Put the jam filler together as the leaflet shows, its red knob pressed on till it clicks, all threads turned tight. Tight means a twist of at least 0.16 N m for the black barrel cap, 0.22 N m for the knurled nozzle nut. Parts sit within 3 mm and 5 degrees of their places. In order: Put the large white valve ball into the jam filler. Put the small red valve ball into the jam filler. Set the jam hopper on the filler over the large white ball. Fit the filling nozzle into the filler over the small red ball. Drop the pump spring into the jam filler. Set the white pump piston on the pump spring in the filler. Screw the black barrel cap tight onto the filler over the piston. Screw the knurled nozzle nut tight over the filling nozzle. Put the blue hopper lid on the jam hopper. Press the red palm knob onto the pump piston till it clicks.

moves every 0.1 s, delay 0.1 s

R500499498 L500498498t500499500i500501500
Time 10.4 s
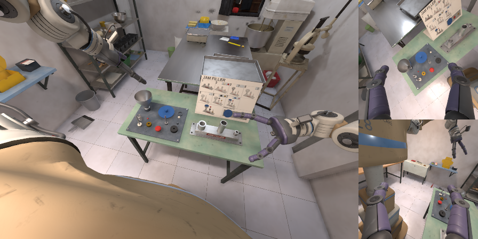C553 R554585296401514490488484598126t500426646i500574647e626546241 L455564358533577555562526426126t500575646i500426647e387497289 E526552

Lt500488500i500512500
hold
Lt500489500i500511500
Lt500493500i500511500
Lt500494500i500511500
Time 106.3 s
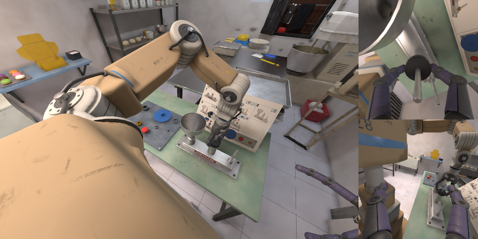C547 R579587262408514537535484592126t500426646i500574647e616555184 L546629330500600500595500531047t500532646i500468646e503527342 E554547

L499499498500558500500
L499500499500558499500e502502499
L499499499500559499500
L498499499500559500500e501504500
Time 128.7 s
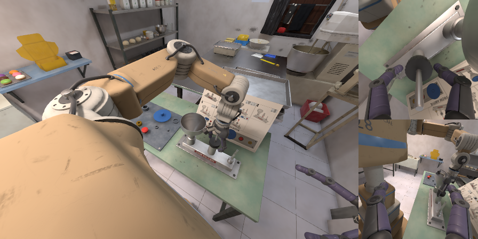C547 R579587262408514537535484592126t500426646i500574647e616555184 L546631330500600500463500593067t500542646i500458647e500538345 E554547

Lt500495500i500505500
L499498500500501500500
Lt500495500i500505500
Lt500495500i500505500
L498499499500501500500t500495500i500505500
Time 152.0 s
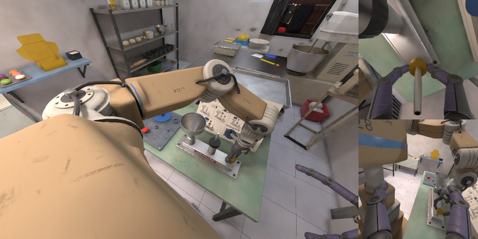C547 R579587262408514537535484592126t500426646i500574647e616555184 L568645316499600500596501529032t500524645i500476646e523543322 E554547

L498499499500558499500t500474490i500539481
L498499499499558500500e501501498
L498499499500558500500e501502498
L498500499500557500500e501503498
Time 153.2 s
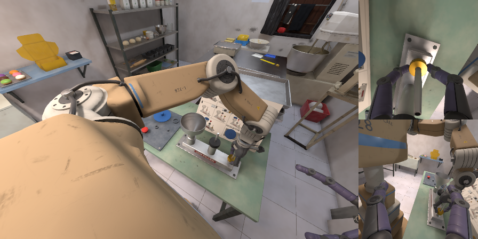C547 R579587262408514537535484592126t500426646i500574647e616555184 L568645316500600501475501403032t500524646i500476646e524540321 E554547

hold
Lt500486496i500521493
Lt500499500i500501500
Lt500502500i500498500
L499499499500496500500t500504500i500496500
L499499499500484500500t500507500i500493500
L498499500500471500500t500507500i500493500
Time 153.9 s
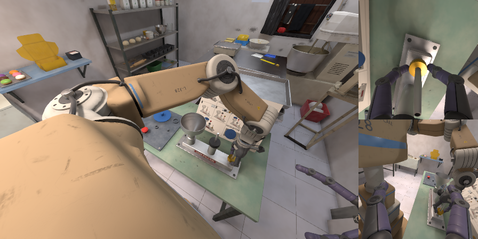C547 R579587262408514537535484592126t500426646i500574647e616555184 L568645316500600501484501401041t500529646i500471646e524541321 E554547

L498499501500457500500
L498498500500447499500t500502500i500498500
L498498500500443500500
L498499500500443500500
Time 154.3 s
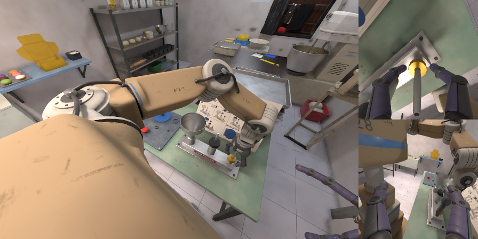C547 R579587262408514537535484592126t500426646i500574647e616555184 L568645316500600500555500417050t500534646i500467646e522545323 E554547

L498499499500443500500
L498499500500442500500
L498499500500443500500
L498499500500442500500
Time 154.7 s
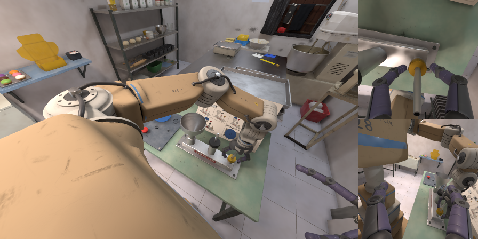C547 R579587262408514537535484592126t500426646i500574647e616555184 L568645316500600500599500488050t500534646i500467646e521551324 E554547

L498499500500443500500
L498499499500443500500e502503497
L498498499500442500500e503497497
L498498500500443500500
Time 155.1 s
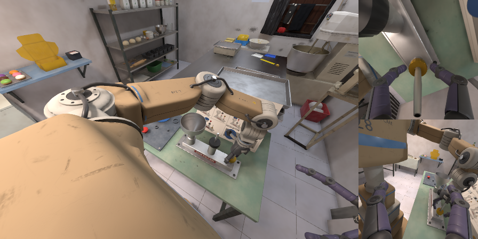C547 R579587262408514537535484592126t500426646i500574647e616555184 L568645316500600500573500568050t500534646i500467646e520552324 E554547

L498499500500442500500e501502498
L498499500500442500500e502500498
L498498500500443500500e502499498
L498498500500442500500
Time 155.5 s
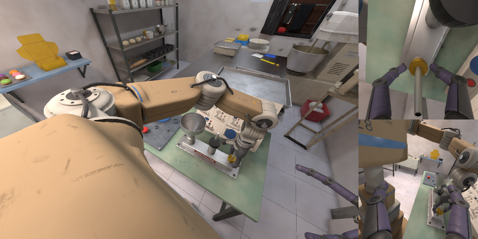C547 R579587262408514537535484592126t500426646i500574647e616555184 L568645316500600500496500600050t500534646i500467646e520552324 E554547

L498498500500442500500e500502498
L497499500500443500500e502499498
L498499499500443500500e502498497
L498498499500442500500
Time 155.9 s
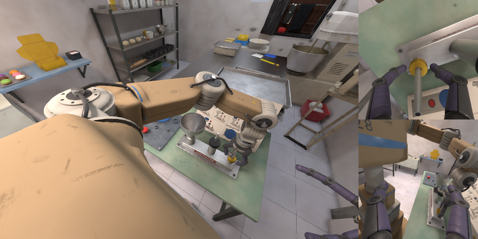C547 R579587262408514537535484592126t500426646i500574647e616555184 L568645316500600500421500561050t500534646i500467646e520553324 E554547

L498498500500449500500e500501498
L498499500500459500500
L498499499500476500500e502498497
hold
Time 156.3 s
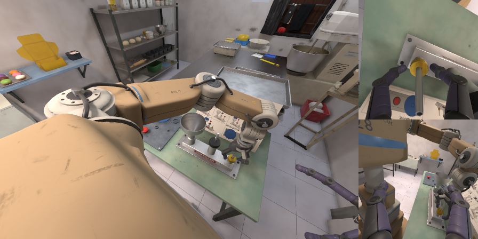C547 R579587262408514537535484592126t500426646i500574647e616555184 L568645316500600500400500507050t500534646i500467646e520553324 E554547

L498498500
L498498500500500499500
hold
L498499500
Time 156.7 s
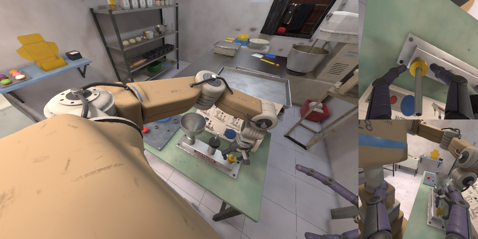C547 R579587262408514537535484592126t500426646i500574647e616555184 L568645316501600500400501505050t500534646i500467646e520552325 E554547

Lt500495500i500505500
hold
Lt500495500
L498498500500501500500t500495500i500505500
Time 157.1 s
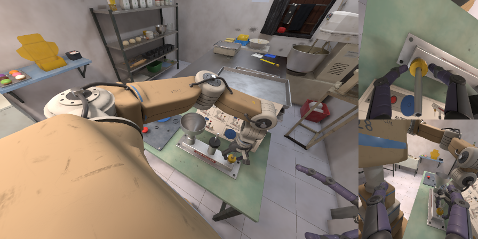C547 R579587262408514537535484592126t500426646i500574647e616555184 L568645316501600500400501505042t500529646i500471646e520553325 E554547

Lt500495500i500505500
Lt500498500
L499499500500503500500t500501500i500505500
L499499500500514500500t500494498i500508498
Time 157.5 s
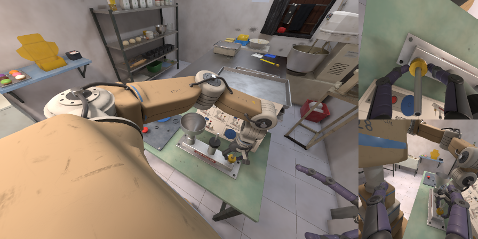C547 R579587262408514537535484592126t500426646i500574647e616555184 L568645316500600500400500508036t500528646i500475647e520552325 E554547

L498499499500528500500t500482494i500522492
L497499499500542500500t500472489i500533484
L498498499500553500500t500472488i500536482
L498498499500556500500t500472488i500537482
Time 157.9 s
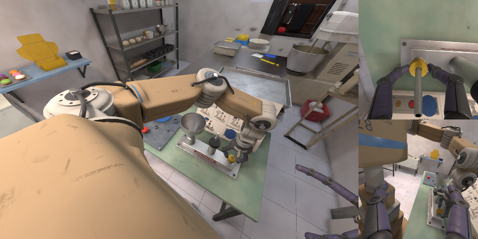C547 R579587262408514537535484592126t500426646i500574647e616555184 L568645316500600500421500561032t500525645i500476646e520550324 E554547

L498498499500558500500t500473489
L499498499500559500500e506485492
L499498499500558500500
L498498500500558500500e504495495
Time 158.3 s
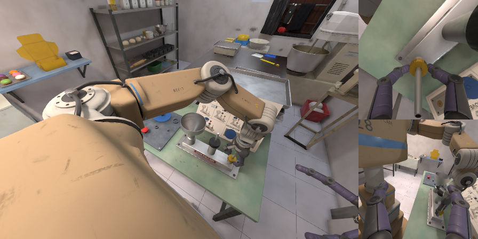C547 R579587262408514537535484592126t500426646i500574647e616555184 L568645316500600500496500600032t500525645i500477646e522544322 E554547

L498498500500558500500e503501497
L499498500500559500500e501503497
L499498500500557500500e502502496
L499498500500558500500e501502497
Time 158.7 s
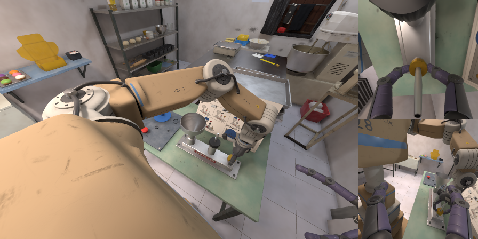C547 R579587262408514537535484592126t500426646i500574647e616555184 L568645316499600500574501568032t500525645i500476646e523544322 E554547

L499498500500558499500e500501499
L499498500500557499500e501501499
L499498500500558500500e502501496
L499498499500558500500e501500496
